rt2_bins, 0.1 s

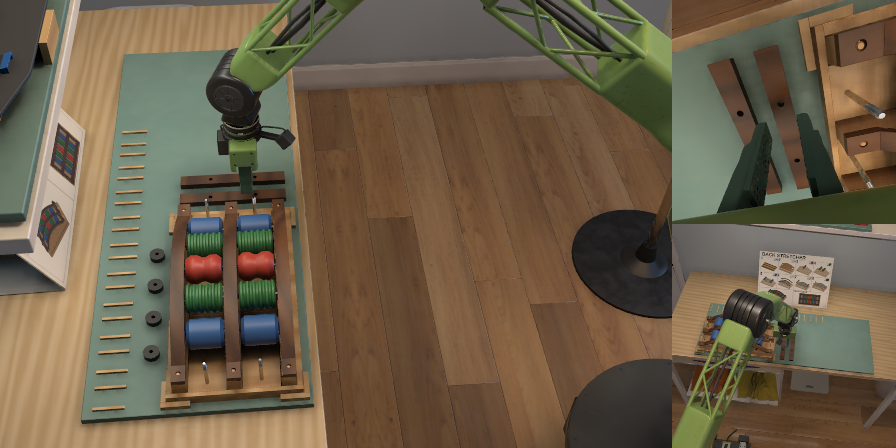R 951 -114 828, 0 0 -100, -22 98 0, 28. Base. Camera 646 1050 2001, 8 -68 -73, -99 -13 1

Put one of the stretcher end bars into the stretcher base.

0 128 128 123 128 128 128 164 128 128 128
